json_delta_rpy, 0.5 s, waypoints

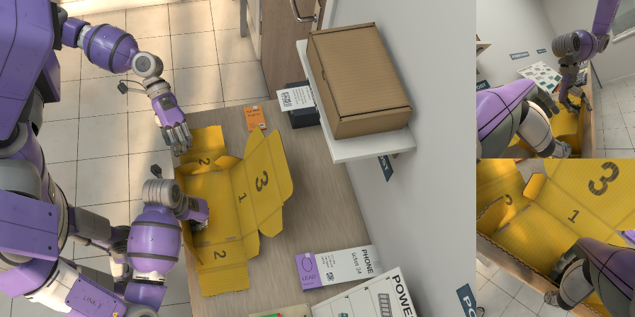R 320 -31 19, -33 1 -94, 94 2 -33, 19, tips 15 27 125, 20 60 124, 4 62 124, -13 61 121. L 318 140 119, 2 -47 -88, -38 81 -44, 52, tips 15 -12 125, 21 -78 126, 4 -79 125, -12 -80 122. Base. Camera 392 -522 1214, 7 47 -88, 98 -18 -2

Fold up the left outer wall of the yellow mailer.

{"right": {"position": {"x": -3.8, "y": -0.7, "z": -7.1}, "rotation": {"roll": -0.4, "pitch": 1.2, "yaw": 0.1}, "grip": 0.23, "thumb": {"thumb_x": 0.5, "thumb_y": 2.2, "thumb_z": -0.2}, "index": {"index_x": 0.1, "index_y": 4.8, "index_z": 1.8}, "middle": {"middle_x": 0.0, "middle_y": 3.9, "middle_z": 1.9}, "ring": {"ring_x": 0.0, "ring_y": -0.1, "ring_z": 0.0}}, "left": {"position": {"x": 5.8, "y": -17.3, "z": -3.9}, "rotation": {"roll": 11.9, "pitch": 6.4, "yaw": 17.5}, "grip": 0.52, "thumb": {"thumb_x": 0.0, "thumb_y": -2.0, "thumb_z": 0.0}, "index": {"index_x": 0.0, "index_y": -1.0, "index_z": 0.0}, "middle": {"middle_x": 0.0, "middle_y": 0.4, "middle_z": 0.0}, "ring": {"ring_x": 0.0, "ring_y": 0.2, "ring_z": 0.0}}, "base": {"forward": 0.2, "left": 0.0, "turn_left": 0.0}}
